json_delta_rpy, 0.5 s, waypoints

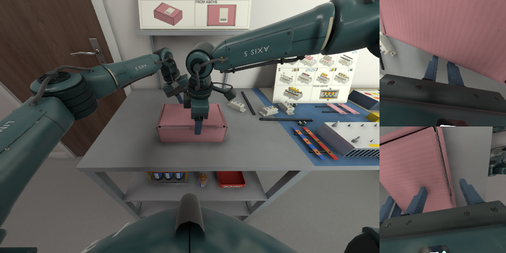R 454 -27 895, 13 1 -99, -99 0 -13, 71. L 618 12 868, 4 -40 -92, 1 92 -40, 21. Base. Head 0 42. Camera 113 0 1183, 74 0 -67, 0 -100 0

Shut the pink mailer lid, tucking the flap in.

{"right": {"position": {"x": -0.8, "y": -1.0, "z": -8.0}, "rotation": {"roll": 0.0, "pitch": 0.5, "yaw": -0.1}}, "left": {"position": {"x": 0.6, "y": 0.7, "z": 0.2}, "rotation": {"roll": 0.2, "pitch": -0.5, "yaw": 0.2}}, "base": {"forward": 0.0, "left": -0.1, "turn_left": 0.0}, "head": {"pan": 0.5, "tilt": 0.0}}
